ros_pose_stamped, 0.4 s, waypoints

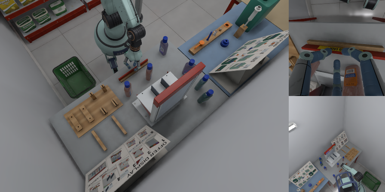R 336 -15 57, 15 -19 -97, 28 95 -14, 29, tips 0 -23 146, 19 11 146, -19 11 146. Base. Camera 854 -183 975, -31 15 -94, 41 91 1
pose: {position: {x: 0.3360, y: -0.0148, z: 0.0570}, orientation: {x: 0.135, y: 0.983, z: -0.085, w: 0.089}}
gripper: {position: 0.0287}
thumb: {thumb_x: 0.0000, thumb_y: -0.0227, thumb_z: 0.1463}
index: {index_x: 0.0190, index_y: 0.0108, index_z: 0.1463}
middle: {middle_x: -0.0195, middle_y: 0.0113, middle_z: 0.1464}
base: {forward: 0.0000, left: 0.0000, turn_left: 0.000}

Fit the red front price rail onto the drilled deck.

pose: {position: {x: 0.3368, y: -0.0150, z: 0.0392}, orientation: {x: 0.134, y: 0.983, z: -0.084, w: 0.090}}
gripper: {position: 0.0129}
thumb: {thumb_x: 0.0000, thumb_y: -0.0146, thumb_z: 0.1438}
index: {index_x: 0.0090, index_y: 0.0047, index_z: 0.1424}
middle: {middle_x: -0.0094, middle_y: 0.0049, middle_z: 0.1425}
